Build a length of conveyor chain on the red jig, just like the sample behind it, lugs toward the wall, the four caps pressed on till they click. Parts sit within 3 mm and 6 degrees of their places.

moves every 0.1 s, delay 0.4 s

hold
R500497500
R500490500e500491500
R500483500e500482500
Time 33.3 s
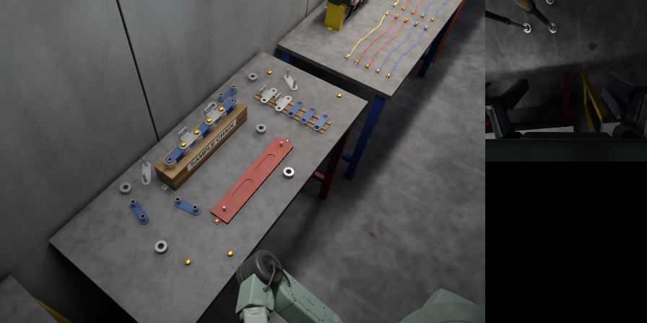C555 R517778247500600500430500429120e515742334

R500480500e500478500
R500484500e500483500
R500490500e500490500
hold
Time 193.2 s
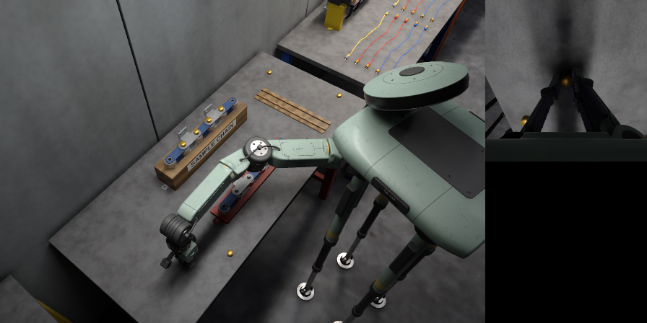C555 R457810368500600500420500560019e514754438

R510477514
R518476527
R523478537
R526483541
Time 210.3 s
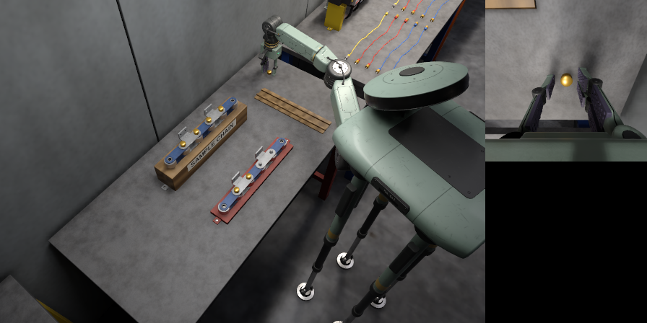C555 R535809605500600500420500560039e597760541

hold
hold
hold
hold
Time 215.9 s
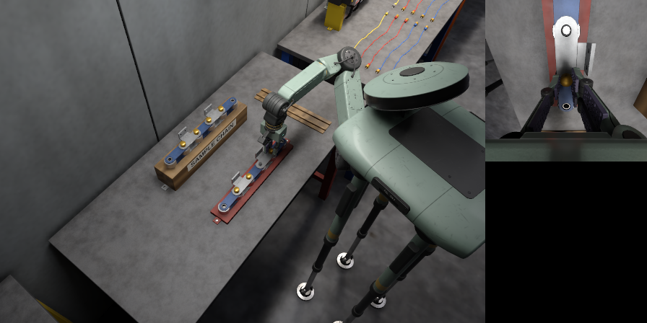C555 R531796476501600500420500560019e599740535

hold
hold
hold
hold
hold
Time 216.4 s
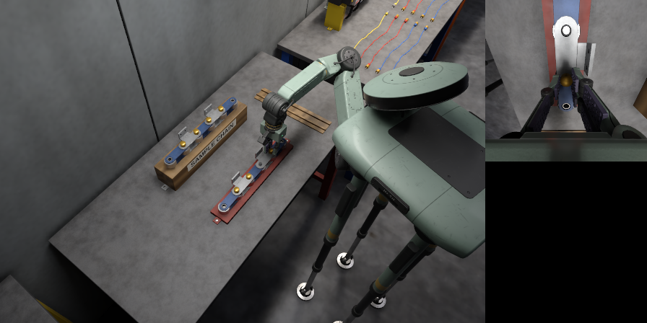C555 R531796476501600500420500560021e598740535

R501495501
R501485501
R507476508500500500511
R517472520
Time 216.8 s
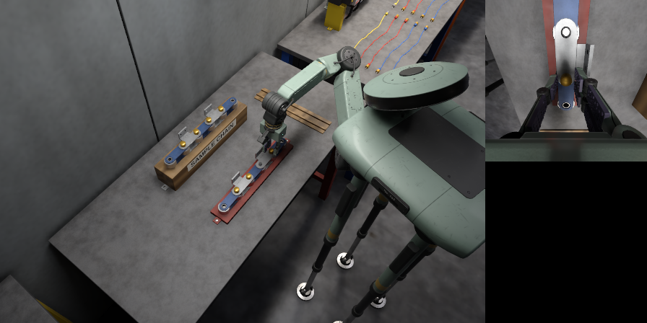C555 R531795476500600500420500560029e598740535

R528477532
R536489539
R540500543e563519495
R540505544e567512486
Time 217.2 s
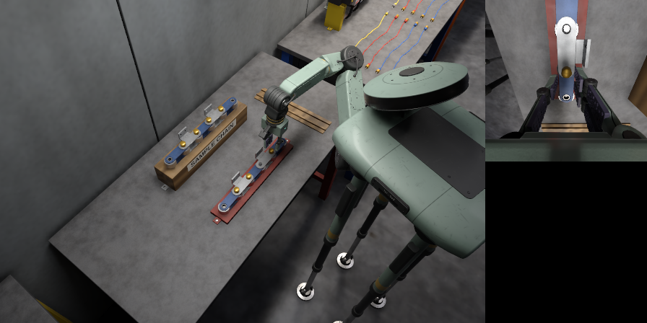C555 R534787479500600500420500560033e604739535

R540506543e567505477
R539507542e562502472
R540508544e558502468
R540507543e551499465
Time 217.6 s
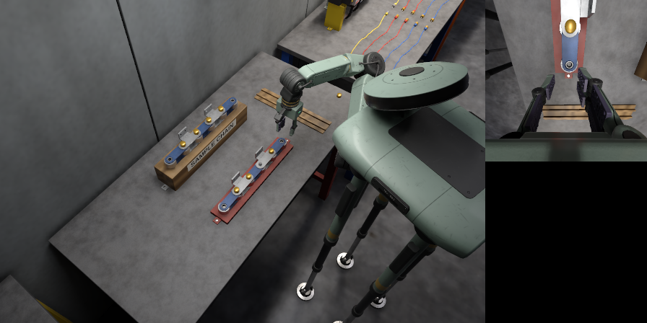C555 R550785497500600500420500560040e630746533

R539507542e543503468
R539506543e536500468
R540507544e531501470
R539507543e525496471
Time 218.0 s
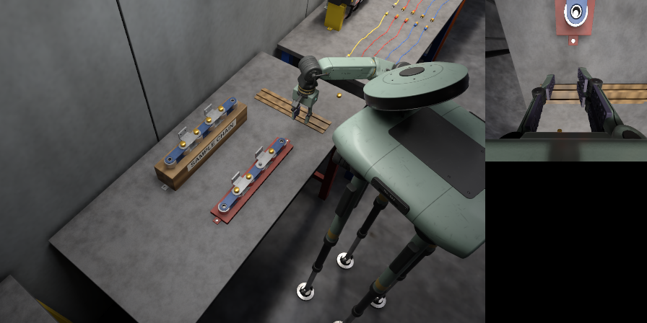C555 R566788514500600500420500560040e654747520

R539507543e520500476
R540507545e516507483
R539507544e512503486
R539508544e508496487
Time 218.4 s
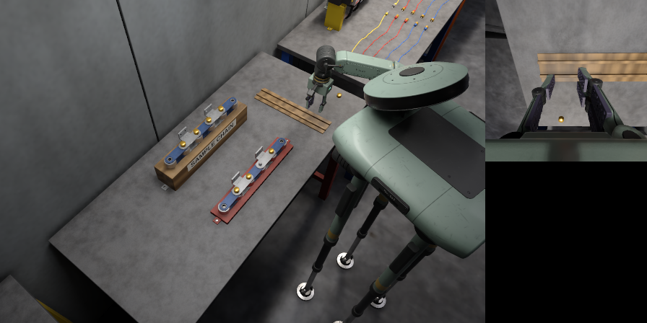C555 R582790532500600500420500560040e667748508

R539510543e506499491
R537513541e504508498
R532516536
R521517523
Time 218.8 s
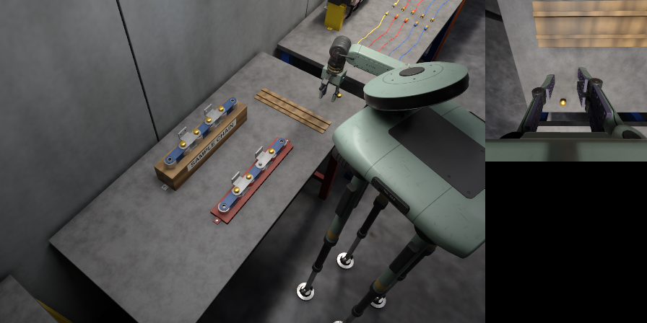C555 R599793550500600500420500560040e673748501

R510514512
hold
R500502502
R499500500500500500500
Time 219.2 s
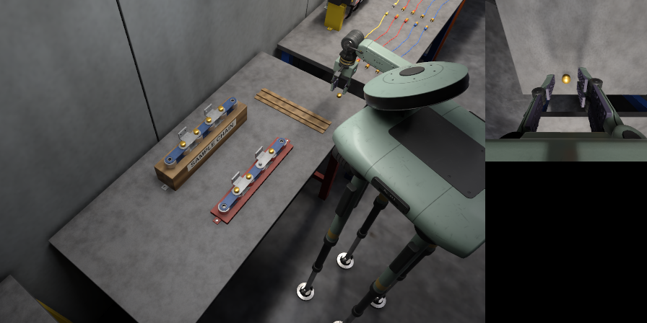C555 R612799564500600500420500560040e674753501

hold
R500500500
R500503501
R501507502
R501513503
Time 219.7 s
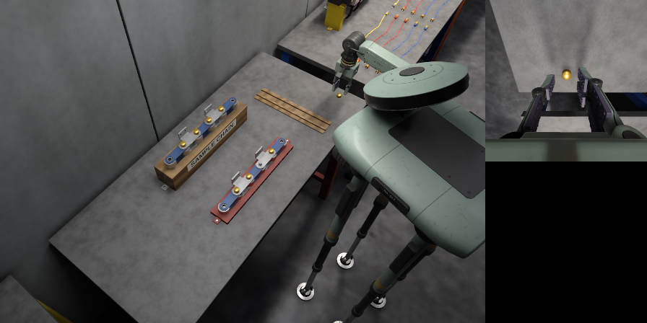C555 R613801565500600500420500560040e674754501

R501518503
R500518502
R500514501
R500507500
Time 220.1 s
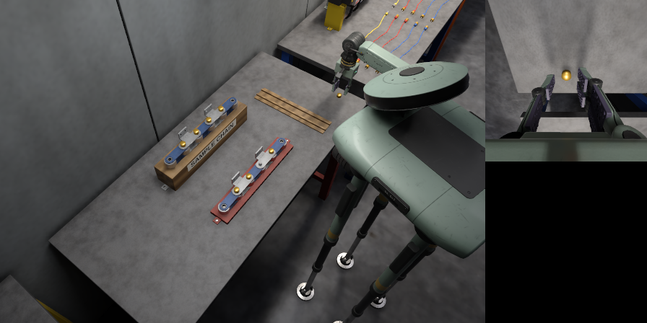C555 R613803566500600500420500560040e674755501

hold
hold
R500500500500500500460
hold
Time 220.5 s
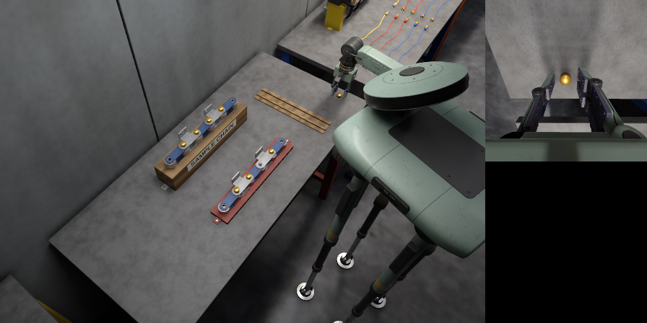C555 R613809567500600500420500560040e675758502

R500501500
hold
hold
hold
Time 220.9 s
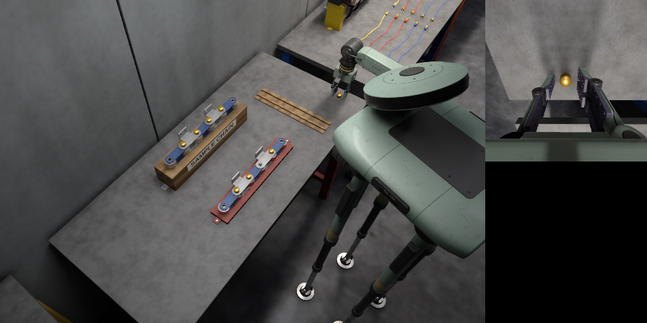C555 R613810567500600500420500560037e675758502

hold
hold
hold
hold
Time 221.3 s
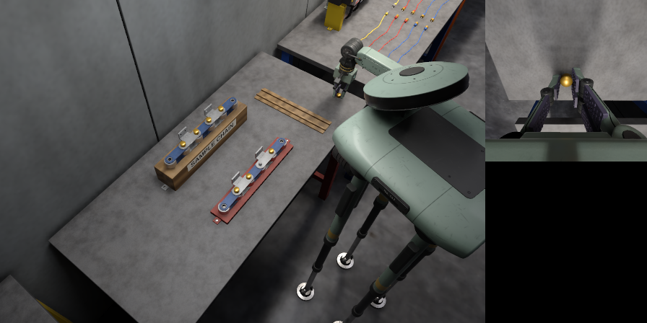C555 R613810567500600500420500560020e675758502

R499490499
R497480497
R489472487
R479470476
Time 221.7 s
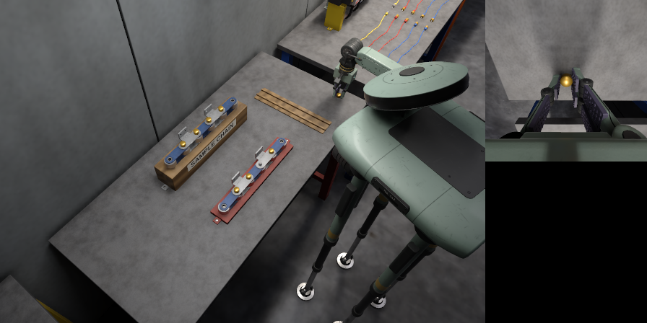C555 R613810567500600500420500560019e675758502

R470476466
R465484461
R463492459
R462495457
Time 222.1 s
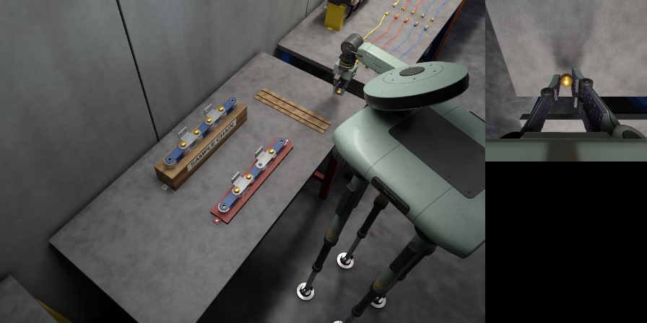C555 R608800561500600501420500560019e674753501

R463496457
R462496457e487484508
R462496458e484482510
R462495458
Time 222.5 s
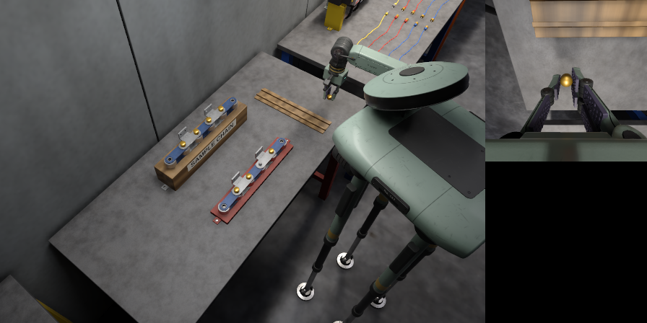C555 R594795545501600501420500560019e672747502

R463495458e478493521
R462496457e472497527
R461496457e467501532
R461496457e460498533
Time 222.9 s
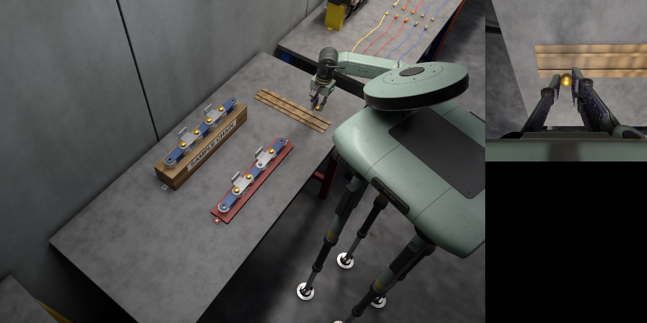C555 R578793527501600501420500560019e665740506

R462496458e455498532
R462496458e449498531
R462496457e441501531
R462495458e436502528
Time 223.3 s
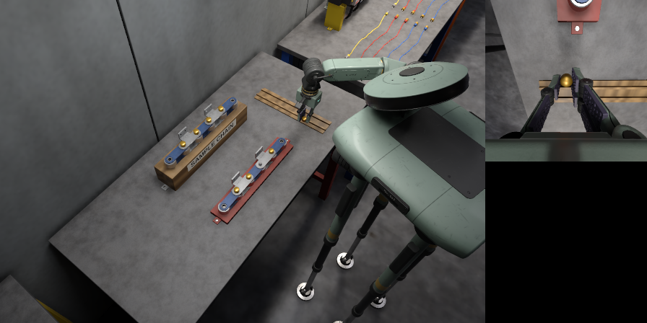C555 R563791509501600500420500560019e652738518

R462495458e431501522
R462496458e428502516
R462497458e426504511
R462497458e427502503
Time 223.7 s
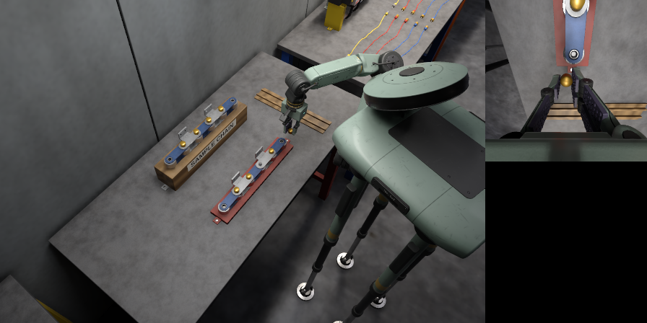C555 R547789492501600500420500560019e628737530

R463500458500500501500e428503497
R465503461e434505492
R474509471e453505492
R484512482
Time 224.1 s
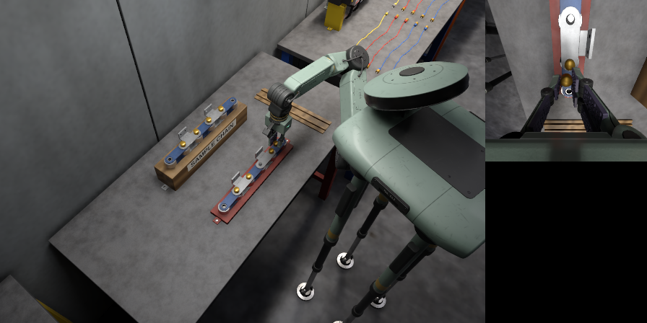C555 R531788474501600500420501560019e598738534

R493509492
hold
hold
hold
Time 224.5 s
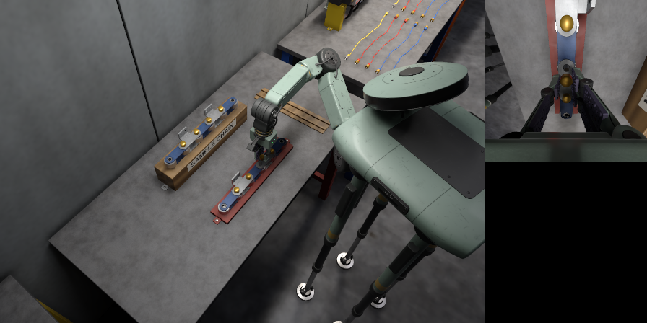C555 R521791462501600501420500560019e577739531

R500501500
R500503500
R500506500
R500508500
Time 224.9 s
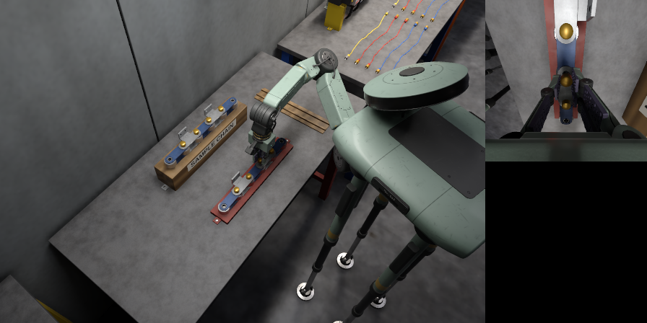C555 R520792461500600500420500560019e576739531

R500509500
R500510500
R500510501
R500509501
